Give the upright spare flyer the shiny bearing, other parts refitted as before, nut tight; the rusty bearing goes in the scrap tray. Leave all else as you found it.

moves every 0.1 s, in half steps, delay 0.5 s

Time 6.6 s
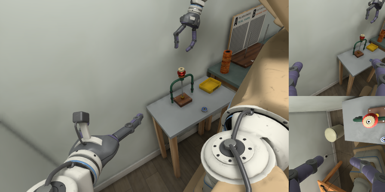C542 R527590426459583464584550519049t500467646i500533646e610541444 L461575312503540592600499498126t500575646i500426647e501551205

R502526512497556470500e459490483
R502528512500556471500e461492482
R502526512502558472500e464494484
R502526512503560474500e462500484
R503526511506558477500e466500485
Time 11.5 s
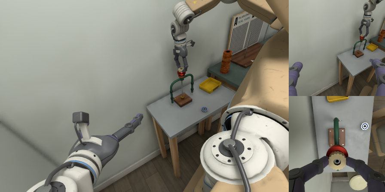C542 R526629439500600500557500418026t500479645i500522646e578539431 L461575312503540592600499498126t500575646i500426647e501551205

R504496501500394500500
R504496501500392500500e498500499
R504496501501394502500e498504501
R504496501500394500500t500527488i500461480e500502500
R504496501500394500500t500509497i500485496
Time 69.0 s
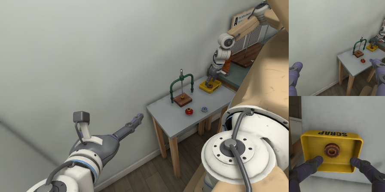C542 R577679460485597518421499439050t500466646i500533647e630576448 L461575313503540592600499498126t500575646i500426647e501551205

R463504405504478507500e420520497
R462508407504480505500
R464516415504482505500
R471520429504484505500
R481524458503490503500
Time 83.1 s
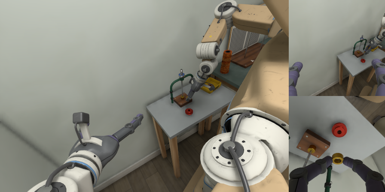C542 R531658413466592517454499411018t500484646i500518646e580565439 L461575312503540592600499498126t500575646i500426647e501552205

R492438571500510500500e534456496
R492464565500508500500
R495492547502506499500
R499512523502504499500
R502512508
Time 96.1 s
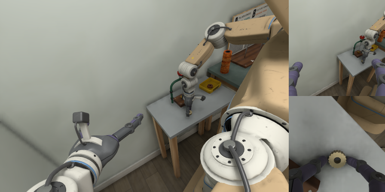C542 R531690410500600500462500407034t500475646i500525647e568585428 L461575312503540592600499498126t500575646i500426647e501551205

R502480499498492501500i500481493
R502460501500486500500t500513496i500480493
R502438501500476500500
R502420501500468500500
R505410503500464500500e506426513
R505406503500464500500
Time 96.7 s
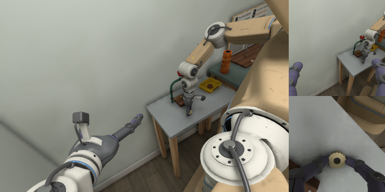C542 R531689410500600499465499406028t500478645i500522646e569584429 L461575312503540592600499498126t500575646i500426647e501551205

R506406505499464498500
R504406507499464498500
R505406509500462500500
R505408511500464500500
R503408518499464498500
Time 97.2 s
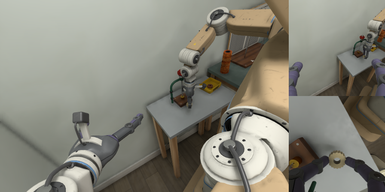C542 R532668411499600500493500400027t500478646i500522646e571567433 L461575312503539592600499498126t500575646i500426647e501551205

R501410525499462498500e520432490
R500414535500462500500
R497418545500464500500
R490432557499464498500
R485446569500464500500
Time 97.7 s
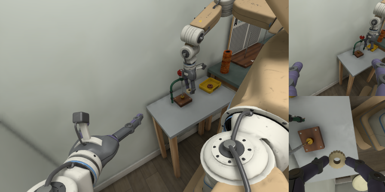C542 R532645413499600500524500403027t500478646i500522646e575552434 L461575312503539592600499498126t500575646i500426647e501551205

R482466574500464500500
R484484572502468499500
R489504547502478501500
R495516525502486501500
R500512508
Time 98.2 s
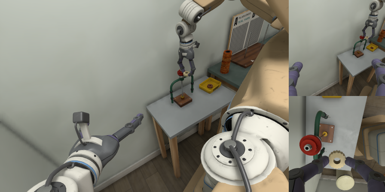C542 R530624425500600499556500417027t500478646i500522646e582537432 L461575312503539592600499498126t500575646i500426647e501551205

R502502501500498500500
hold
hold
R504506499
R504510499
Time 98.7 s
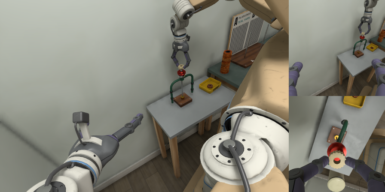C542 R526624439500600500573500431027t500478646i500522646e579537430 L461575312503540592600499498126t500575646i500426647e501551205

R504512499
R504512501
R504510501
R504508499
hold
hold
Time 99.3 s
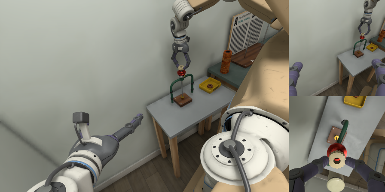C542 R526625439500600500573500432027t500478646i500522646e579537431 L461575312503540592600499498126t500575646i500426647e501551205

R502502501500526500500t500514495i500479493
R502502501500558500500t500515495i500478492
R502500499500584500500
R504502501500600500500e497514505
R502502501500606500500
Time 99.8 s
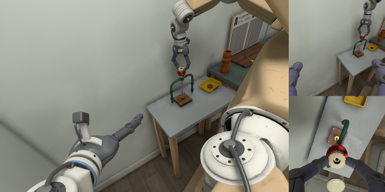C542 R526627439500600500573500432027t500478646i500522646e579539431 L461575312503539592600499498126t500575646i500426647e501551205

R502500501500610500500e496508501
R504502501500612500500e498502499
R504502501500610500500
R502500501500610500500e498504501
R502502501500610500500e498500499
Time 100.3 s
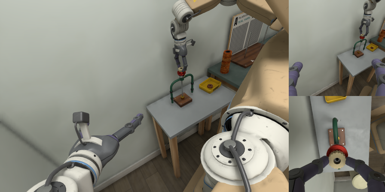C542 R526627439500600500525500403027t500478645i500522646e579541433 L461575312503540592600499498126t500575646i500426647e500551205

R504502501500610500500e498500499
R504500501500608500500e500502500
R504502501500610500500e500502500
R504502501501610502500e500500500
R504500501500610500500
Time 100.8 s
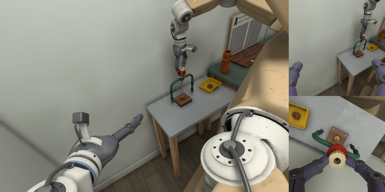C542 R527627439500600500429500429027t500478646i500522646e579543433 L461575312503540592600499498126t500575646i500426647e500551205

R504500501500608500500t500511496i500483494e497512503
R504502501500592500500t500504499i500494499
R504502501500566500500t500499500i500501500e498500499
R504500501500512500500t500497500i500503500
R504500501500460500500t500495500i500505500
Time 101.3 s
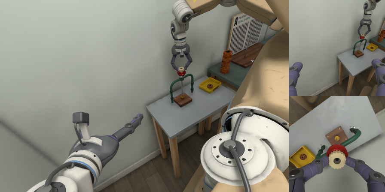C542 R527628439500600500406500533027t500478646i500522646e579543434 L461575312503540592600499498126t500575646i500426647e500551205

R502500499501422502500t500495500i500506500
R502498499501402502500i500504500
R502496499500392500500
R502496499500392500500
R502498499500392500500
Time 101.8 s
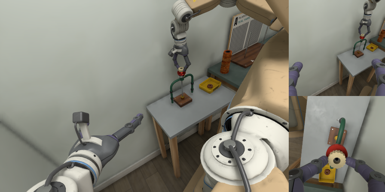C542 R527628439500600500432500573032t500475646i500524646e579543433 L461575312503540592600499498126t500575646i500426647e501551205

R504498499500392500500
R504498499500392500500e498502499
R504498499500390500500
R504498501500390500500e498504501
R502496501500390500500e498504501
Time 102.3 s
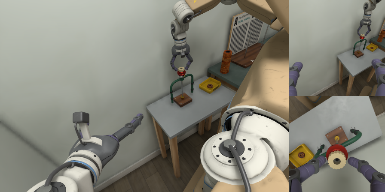C542 R527628439500600500400500497041t500471646i500529646e579540432 L461575312503539592600499498126t500575646i500426647e501551205

R502498501500390500500
R502498499500390500500e498502499
R504496499500390500500
R504498501500392500500e498502499
R504498499500392500500e498504501
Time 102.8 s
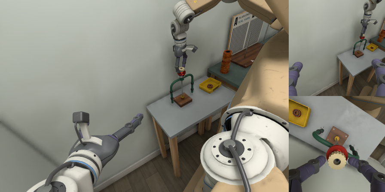C542 R527628439500600500451500413041t500471646i500529646e579538431 L461575312503540592600499498126t500575646i500426647e501551205

R504498499500390500500e498504501
R502498499501392502500e498502501
R502498499501390502500e498502501
R502498501500390500500
R504498501500390500500e498502499
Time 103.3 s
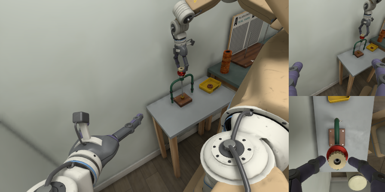C542 R527628439500600500559500419041t500471646i500529646e578539431 L461575312503540592600499498126t500575646i500426647e501551205

R504496499500392500500
R504498501500392500500e498502499
R502498499500392500500e498504501
R504498499500392500500
R504496499500390500500
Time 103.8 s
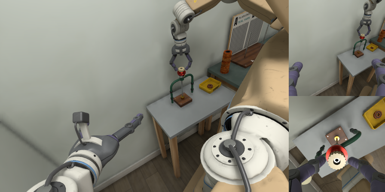C542 R527628439500600500600500509041t500471646i500529646e578538431 L461575312503539592600499498126t500575646i500426647e501551205

R504498501500394500500t500504500i500495500
R502498501499410502500
R502498499498432501500t500504500
R504498501500462500500t500504500i500495500
Rt500504500i500495500
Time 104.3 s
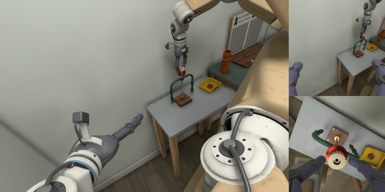C542 R527628439500600500552500585041t500471646i500529646e578538431 L461575312503540592600499498126t500575646i500426647e501551205

R504498499500498500500t500499500
Rt500505499i500493498
R502498501500504500500t500511496i500484494
R502498499500528500500t500516494i500478491
R504498499501556502500
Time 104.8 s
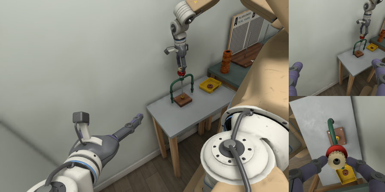C542 R527628439500600500481500598031t500476646i500523647e578534428 L461575312503540592600499498126t500575646i500426647e501551205

R504496499501582502500t500515495i500478492
R502496501500600500500
R502498501500608500500
R502496499500610500500
R502496499500610500500
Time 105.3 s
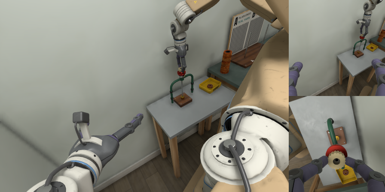C542 R527628439500600500489500599028t500477645i500522646e578535429 L461575312503540592600499498126t500575646i500426647e501551205

R502498501500608500500
R502498501500610500500
R504498501500610500500e499508502
R504498501500608500500e499494496
R502496501500610500500
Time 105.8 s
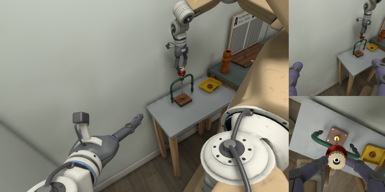C542 R527628439500600500573500569027t500477645i500521646e579540432 L461575312503539592600499498126t500575646i500426647e501551205

R502496501500610500500e497498497
R504498501500610500500
R504498501500608500500e498500499
R504498501500608500500e496494495
R504498501500612500500
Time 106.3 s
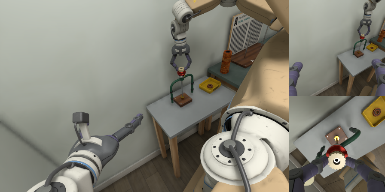C542 R527628439500600500593500464027t500478645i500522646e579543434 L461575312503540592600499498126t500575646i500426647e501551205

R504496501500608500500e495500497
R504498501500610500500
R504498499500608500500e495500497
R504496499500610500500e494496495
R504498499500608500500e495500497
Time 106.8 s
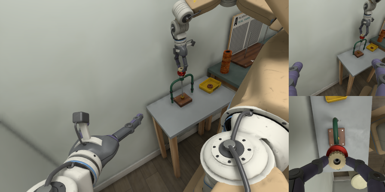C542 R527628439500600500516500401027t500478645i500522646e579543434 L461575312503540592600499498126t500575646i500426647e501551205

R504498501500608500500e495500497
R504496501500608500500e495500497
R504498499500610500500e495502497
R504498499498610501500e497498497
R504496499498610501500
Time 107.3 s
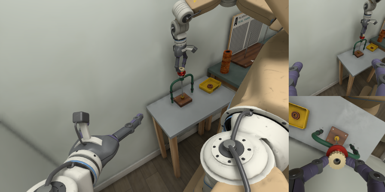C542 R527628439500600500423500436027t500478645i500522646e579543434 L461575312503540592600499498126t500575646i500426647e501551205

R502498499500606500500t500511497i500482494e499510502
R502498501500592500500t500504499i500494498
R504498499500566500500t500499500i500501500e495500497
R504498499500512500500t500497500i500503500
R502498499500458500500t500496500i500505500
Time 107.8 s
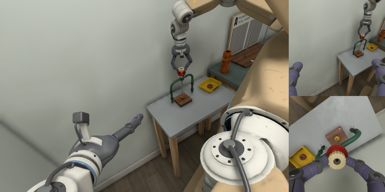C542 R527628439500600500403500524027t500478645i500522646e579542433 L461575312503540592600499498126t500575646i500426647e501551205

R502498501500418500500t500495500i500506500
R504498501501400502500i500504500
R504496499501392502500
R504496499500392500500
R502498501500392500500
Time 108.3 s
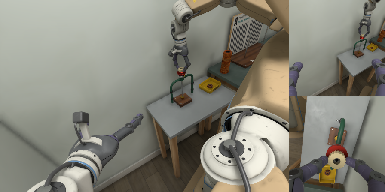C542 R527628439500600500433500574033t500475646i500524647e579543433 L461575312503539592600499498126t500575646i500426647e501551205

R502498501500390500500e496496495
R504498499500392500500
R504498499500390500500e497498497
R504498499500390500500e498504501
R502498501500392500500e499508502
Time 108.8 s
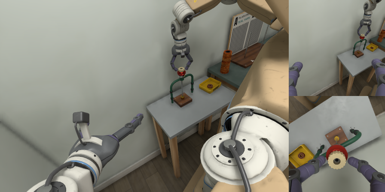C542 R527628439500600500401500487042t500471646i500529647e579539432 L461575312503539592600499498126t500575646i500426647e501551205

R502498501500388500500
R502498499500390500500e498500499
R504496499501390502500
R504498501501392502500e500500500
R504498499500392500500e496506499
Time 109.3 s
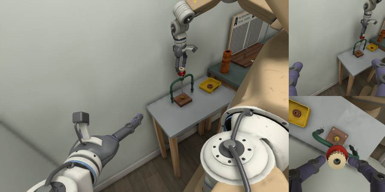C542 R527628439500600500450500413042t500471646i500529647e579539431 L461575312503539592600499498126t500575646i500426647e501551205

R504498499500390500500e496506499
R502498499500390500500e498502499
R502498499500392500500e496504499
R502498499501390502500
R504498501501390502500e500500500
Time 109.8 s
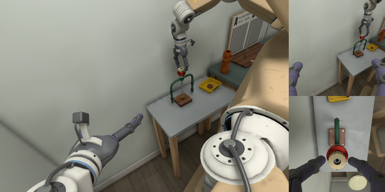C542 R527628439499600500550500413042t500471646i500529647e579538431 L461575312503539592600499498126t500575646i500426647e501551205

R504496501500390500500
R504498501500390500500e495502497
R502498499500392500500e498506501
R504498499500392500500
R504498499501388502500
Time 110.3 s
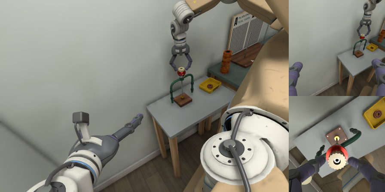C542 R526628439500600500600500509042t500471646i500529647e579539431 L461575312503539592600499498126t500575646i500426647e501551205

R504498499501394502500t500505500i500495500
R502496501500410500500
R502498501500430500500t500505500i500495500
R502498501500460500500t500505500i500495500
Rt500499500i500495500
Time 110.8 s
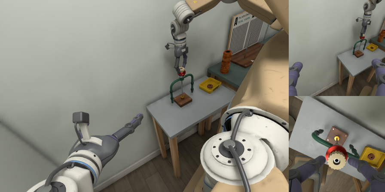C542 R527628439500600500552500585042t500471646i500529647e578538431 L461575312503540592600499498126t500575646i500426647e501551205

Rt500501500i500499500
Rt500507498i500491497
R504498499500506500500t500514496i500484494
R504498499500528500500t500517494i500478491
R504498499500556500500
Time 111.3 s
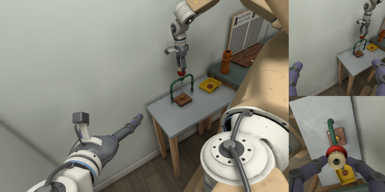C542 R526628439500600500480500598031t500476646i500523647e578534428 L461575312503539592600499498126t500575646i500426647e501551205

R504498501500580500500t500516494i500477491
R504496501500600500500
R504498499500608500500
R502498501501610502500
R502496501500608500500
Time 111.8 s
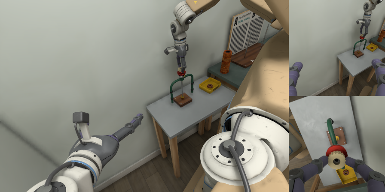C542 R527628439500600500490500599028t500477646i500522646e578535429 L461575312503540592600499498126t500575646i500426647e501551205

R504496499500610500500
R502498499500608500500
R502498501500610500500e496508501
R504496501500610500500e497494497
R504498499500610500500
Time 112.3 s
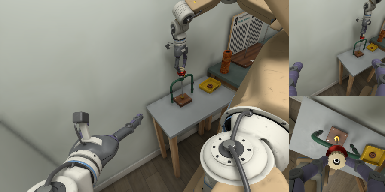C542 R527628439500600500572500570028t500477646i500522646e579540432 L461575312503540592600499498126t500575646i500426647e501551205

R502498499500606500500e497500497
R504496501500608500500e494494493
R504496501500610500500
R502498501500610500500e495500497
R504498501500608500500e496494495
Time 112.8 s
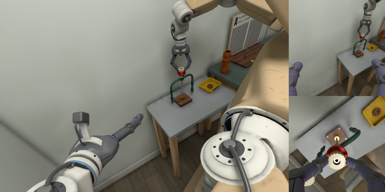C542 R527628439500600500596500472028t500477646i500522646e579543434 L461575312503539592600499498126t500575646i500426647e501551205

R504496499500608500500e497498497
R502496501500610500500
R502498501500608500500e498502499
R504498499500610500500e496494495
R504496499500608500500
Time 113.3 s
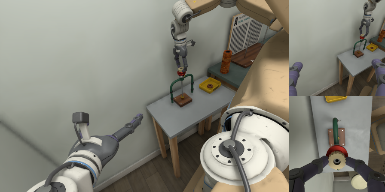C542 R527628439500600500526500403028t500478646i500522646e579543434 L461575312503540592600499498126t500575646i500426647e501551205

R502496501500610500500e498500499
R504498501500610500500e497496497
R504498499500608500500e497498497
R502496501500608500500e497500497
R502496501500610500500e498502499
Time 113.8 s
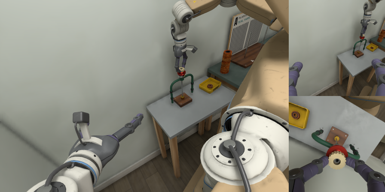C542 R527628439500600500430500428027t500478646i500522646e579543433 L461575312503539592600499498126t500575646i500426647e501551205

R504498501500606500500t500512496i500482494
R504498501500592500500t500504499i500494499
R504498501500564500500t500499500i500501500e497496497
R504498499500512500500t500497500i500503500
R504498499500458500500t500496500i500505500
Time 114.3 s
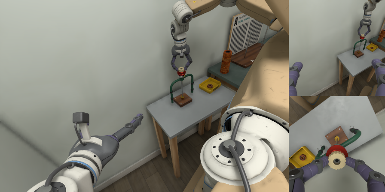C542 R527628439500600500406500533028t500478646i500522646e579543433 L461575312503540592600499498126t500575646i500426647e501551205

R504498499500420500500t500495500i500506500
R502496499501398502500t500497500i500504500
R502496499501392502500
R504498499500390500500
R504498501500392500500
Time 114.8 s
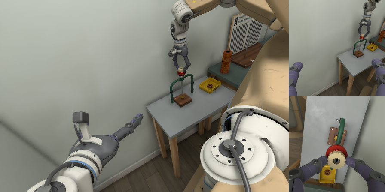C542 R527628439500600500437500577032t500475646i500524647e579543434 L461575312503539592600499498126t500575646i500426647e501551205

R502498501500392500500e496496495
R502498499500392500500e495504497
R504498499500390500500
R504498499500390500500e498500499
R504496499500390500500e496506501
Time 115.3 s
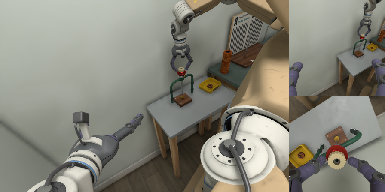C542 R527628439500600500400500497041t500471646i500529647e579539432 L461575312503539592600499498126t500575646i500426647e501551205

R502498501500392500500
R502498501500390500500e496504499
R504498499500390500500
R504498499501392502500e498500499
R502498499501392502500e498504501
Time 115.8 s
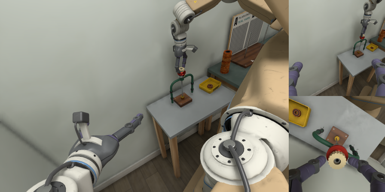C542 R527628439500600500451500413041t500471646i500529647e579539431 L461575312503540592600499498126t500575646i500426647e501551205

R504498501500392500500e496504499
R502498501500392500500e496504499
R502498499500392500500
R504498499501392502500e497496497
R504496499501392502500e501504502
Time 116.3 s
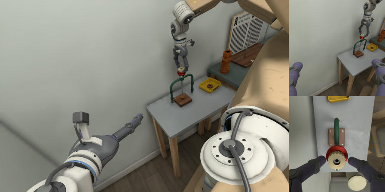C542 R527628439500600500550500414041t500471646i500529647e579539431 L461575312503539592600499498126t500575646i500426647e501551205

R504498501500392500500
R504498501500392500500e496502499
R502496499500390500500e498504501
R502498501500390500500
R502498501500390500500
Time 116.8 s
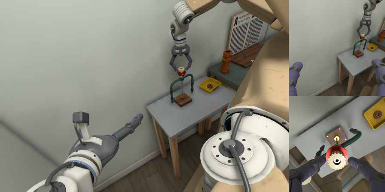C542 R527628439500600500600500499041t500471646i500529647e578538431 L461575312503539592600499498126t500575646i500426647e501551205

R504498499501396502500t500505500i500495500
R504498499501410502500
R504498499500432500500t500505500i500495500
R504498499500460500500t500505500i500495500
R504498501t500499500i500495500
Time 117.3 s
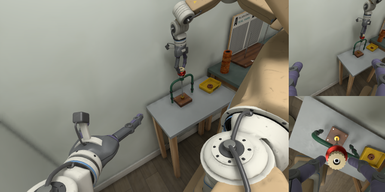C542 R527628439500600500551500586041t500471646i500529647e578538431 L461575312503540592600499498126t500575646i500426647e501551205

Rt500503499i500495499
Rt500509497i500487496
R504498499500506500500t500516495i500480492
R504498499500528500500t500516494i500478491
R502496501498554501500t500516494i500477491
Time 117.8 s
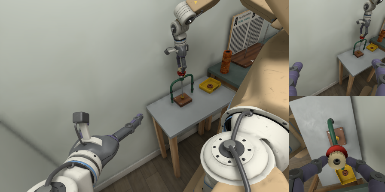C542 R527628439500600500481500598031t500476646i500524647e578535428 L461575312503539592600499498126t500575646i500426647e501551205

R502496501498580501500
R502496501500600500500
R504498501500606500500
R504498501500608500500
R502496501500608500500
